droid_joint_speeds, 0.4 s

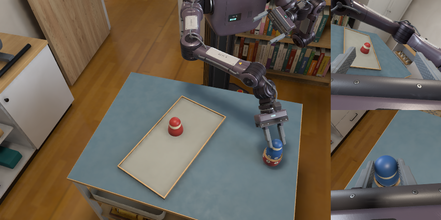R joints 87 22 -86 62 -47 -32 -64, 787 -117 130, 76 -1 -65, -1 -100 0, 41. L joints 23 24 3 145 -72 -1 -75, 365 -5 330, 28 -96 -7, -87 -28 41, 110. Torso joints 657. Base. Camera 1288 -590 1071, -64 9 -76, 23 97 -8

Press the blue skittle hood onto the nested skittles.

[-0.09, -0.01, -0.06, -0.03, 0.15, 0.00, -0.04, 0.73, 0.00, 0.00, 0.00, 0.00, 0.00, 0.00, 0.00, 0.00, 0.000, 0.000, 0.000, 0.000]
